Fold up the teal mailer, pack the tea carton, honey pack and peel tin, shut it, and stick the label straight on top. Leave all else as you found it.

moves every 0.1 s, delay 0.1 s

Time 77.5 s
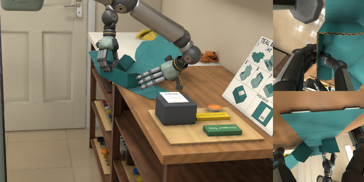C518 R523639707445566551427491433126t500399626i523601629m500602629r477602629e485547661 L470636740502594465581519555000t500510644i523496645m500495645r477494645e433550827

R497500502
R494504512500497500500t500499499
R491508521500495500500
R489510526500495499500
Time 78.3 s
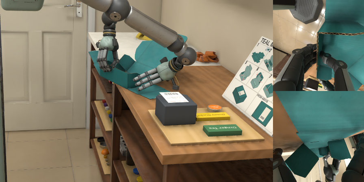C518 R518644721441566546433491427126t500398625i523601630m500602629r477602628e481553672 L470636740502594465581519555000t500510644i523496645m500495645r477494645e433550827

R484496510500501501500
R483488501503502504500
R483483494506503507500
R485486492506504508500 L499499499
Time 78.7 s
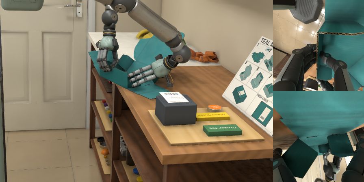C518 R512640724440563550431491428126t500397625i523601630m500602629r477602628e484547667 L470636740502594465581519555000t500510644i523496645m500495645r477494645e433550827

R486490494506505507500
R487492495506505507500
R487494495506505507500
R486495498506507506500
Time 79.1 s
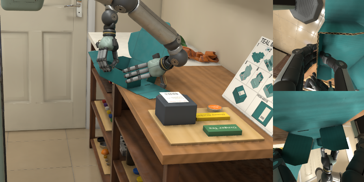C518 R507636722438551559427490432126t500397624i523601630m500602629r477602628e486545656 L470636740502594465581519555000t500510644i523496645m500495645r477494645e433550827

R486495500505509505500i500497502m500497502r500497502
R489497501504509503500i500493504m500493504r500493504
R493497502503507502500m500490506r500490506
R497498502501506501500i500494503m500495502r500494503
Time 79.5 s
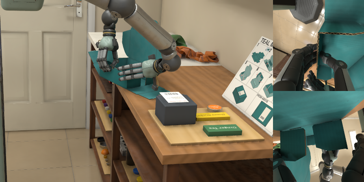C518 R502635723443543570420489441126t500397624i523596632m500597632r477597632e484548643 L469636740502594465581519556000t500510644i523496645m500495645r477494645e433550827

R499498503500504500500i500495504m500495503r500495504e497507497
R500498502t500502502i500500501m500501500r500500501e498505503
R501499501t500507506i500497502m500498502r500497502
R501498500t500514510i500493503m500493504r500493503
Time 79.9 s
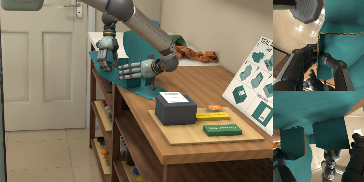C518 R503635723446542573417489445126t500397625i523592635m500593634r477593635e483550639 L470636740502594465581519556000t500510644i523496645m500495645r477494645e433550827

R500498500t500521514i500488506m500488507r500488506
R500498500t500519512m500490505
R500499500t500519511i500490505m500489505r500490505 Lt500487494i500508496m500508496r500509496
R499500500500500500500t500513508r500493504 Lt500497499i500502499m500502499r500502499
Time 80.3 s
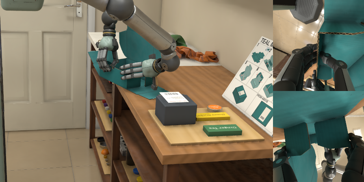C518 R504634723447542573417489446126t500413636i523582641m500583640r477582640e483550640 L469636740502594465581519555000t500510644i523495645m500495645r477495645e433550827

Rt500504503i500498502m500497502r500497502 Lt500501500i500500499m500499500r500499500
R497500500t500501502i500498502m500497503r500499502 Li500500499
Rt500499500i500499501m500498502r500501500 Lt500501500i500500499m500499500r500499500
Rt500499500i500499501 Lt500501500r500499500
Rt500499500i500501501r500501500 Lt500504500i500497500m500497500r500496500
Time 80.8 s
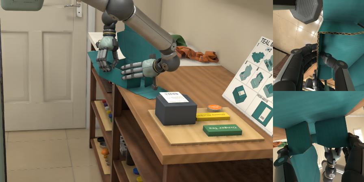C518 R504634723447542573417489446126t500413638i523579643m500582642r477578644e483550640 L470636740502594466581519556002t500512644i523493645m500493646r477492645e433550827

Rt500499499i500501500m500498501 Lt500509500i500490501m500490500r500491501
Rt500499500m500499501r500502500 Lt500512500i500484501m500487500r500488501
Rt500499500 Lm500488501r500489501
Rm500499501 Li500492501m500492501r500492501
